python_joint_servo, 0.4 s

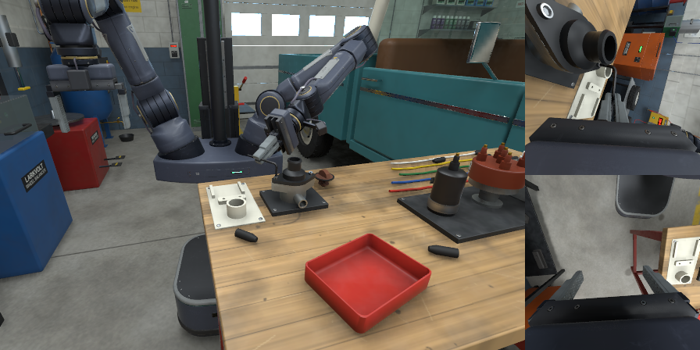R joints -18 14 -13 88 -17 80 0, 446 -243 1037, 0 0 -100, -16 99 0, 110. L joints 69 35 74 132 -165 -1 10, 445 113 946, 58 -67 -47, 31 -35 88, 4. Torso joints 447. Base. Camera 1081 47 1187, -91 10 -41, 11 99 0
right.servo_j([-0.321, 0.253, -0.233, 1.540, -0.297, 1.399, -0.008])
right.gripper.move(0.110)
left.servo_j([1.209, 0.611, 1.296, 2.300, -2.888, -0.019, 0.169])
left.gripper.move(0.004)
torso.move(0.447)
base.move(0.000, 0.000, 0.000)

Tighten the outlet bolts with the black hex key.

right.servo_j([-0.323, 0.251, -0.232, 1.540, -0.299, 1.401, -0.006])
left.servo_j([1.241, 0.602, 1.224, 2.168, -2.778, -0.390, -0.109])
left.gripper.move(0.000)
